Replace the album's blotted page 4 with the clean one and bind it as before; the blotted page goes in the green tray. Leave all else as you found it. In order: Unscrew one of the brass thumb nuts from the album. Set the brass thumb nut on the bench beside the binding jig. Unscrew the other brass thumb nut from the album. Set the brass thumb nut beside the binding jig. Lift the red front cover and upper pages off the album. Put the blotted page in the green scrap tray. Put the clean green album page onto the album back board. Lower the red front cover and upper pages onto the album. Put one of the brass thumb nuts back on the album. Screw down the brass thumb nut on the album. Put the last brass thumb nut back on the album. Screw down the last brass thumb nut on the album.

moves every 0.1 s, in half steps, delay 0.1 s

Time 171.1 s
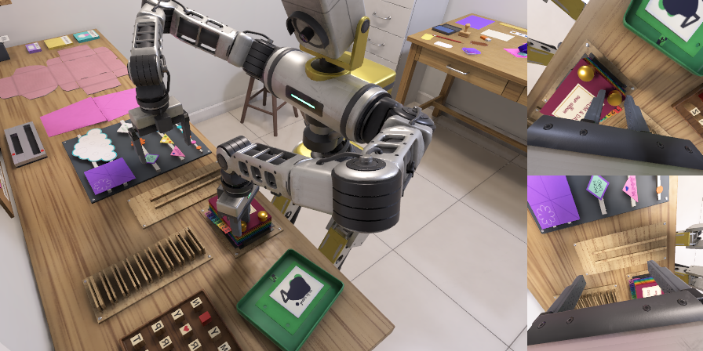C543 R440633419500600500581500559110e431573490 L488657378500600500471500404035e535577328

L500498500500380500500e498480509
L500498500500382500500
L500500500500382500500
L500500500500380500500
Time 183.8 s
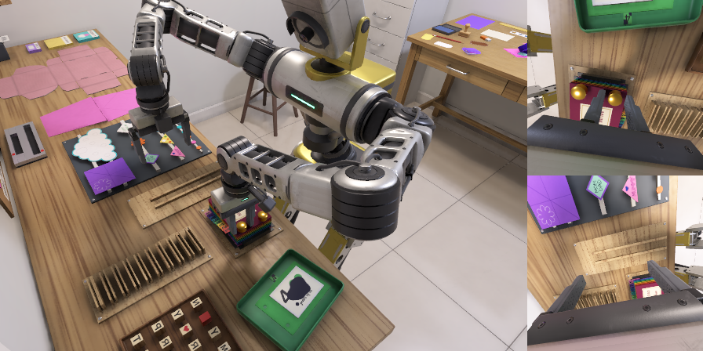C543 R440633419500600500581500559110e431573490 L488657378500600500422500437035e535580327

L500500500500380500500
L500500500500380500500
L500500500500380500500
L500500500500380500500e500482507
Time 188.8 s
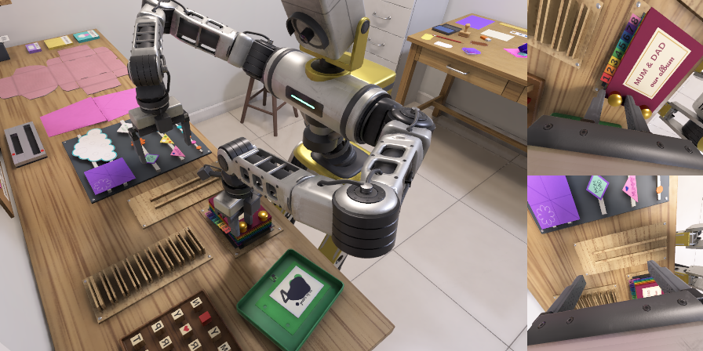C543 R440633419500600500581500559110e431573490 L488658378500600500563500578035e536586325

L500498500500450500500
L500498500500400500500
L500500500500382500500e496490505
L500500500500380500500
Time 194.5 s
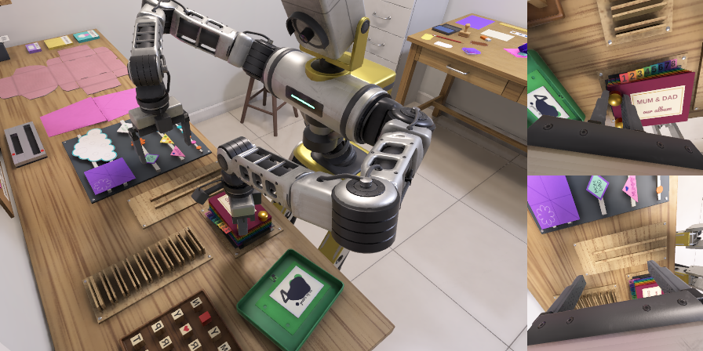C543 R440633419500600500581500559110e431573490 L488657378500600500491500600023e535585326

L500500500500612500500e502504497
L500500500500570500500
L500500500500526500512
L500500500500506500500
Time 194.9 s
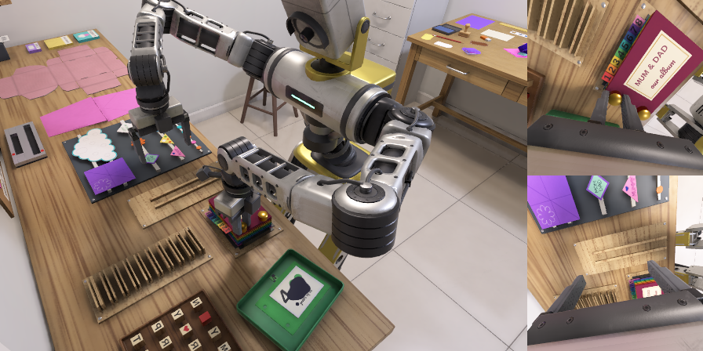C543 R440633419500600500581500559110e431573490 L488657378500600500561500579023e535586326

hold
hold
hold
hold
L500488500
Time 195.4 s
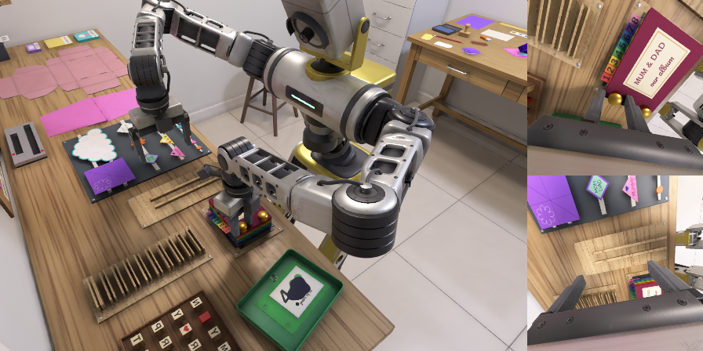C543 R440633419500600500581500559110e431573490 L488657378500600500563500578035e535586326

L500472500
L503452500
L508436499
L524428498
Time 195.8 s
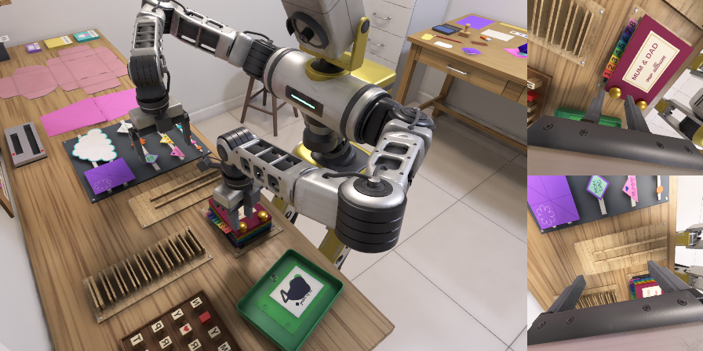C543 R440633419500600500581500559110e431573490 L489650378500600500563500578035e537584325

L538426499500500500535e540458493
L545428497e546458492
L546434495e546466492
L538450496
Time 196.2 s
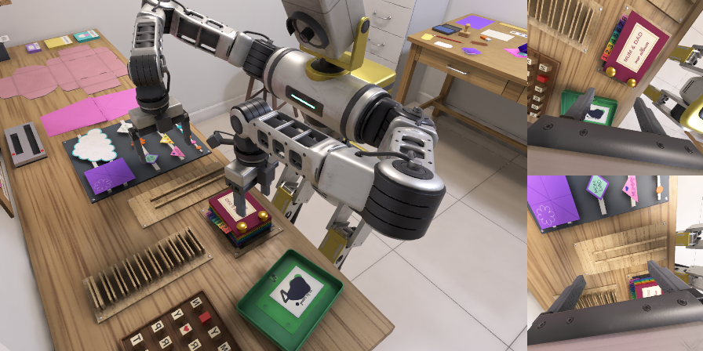C543 R440633419500600500581500559110e431573490 L497634377499600500563500578070e544575324

L524470498
L510486500
hold
hold
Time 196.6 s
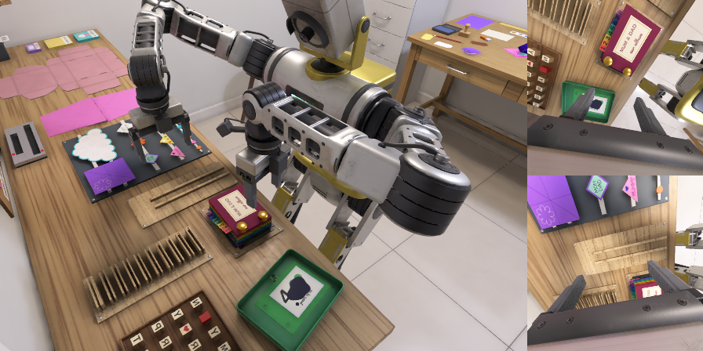C543 R440633419500600500581500559110e431573490 L502628377500600500563500578070e550572323

hold
hold
hold
hold
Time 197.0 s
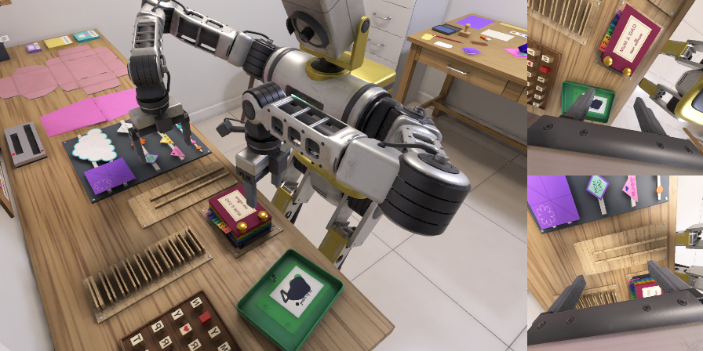C543 R440633419500600500581500559110e431573490 L501628377500600500563500578070e550572323

hold
hold
hold
hold
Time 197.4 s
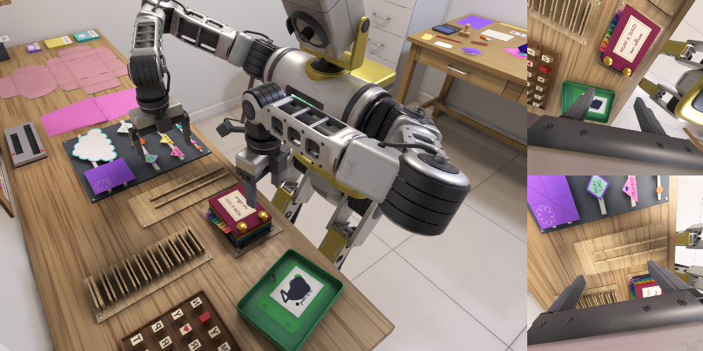C543 R440633419500600500581500559110e431573490 L501628377500600500563500578070e550572323

done
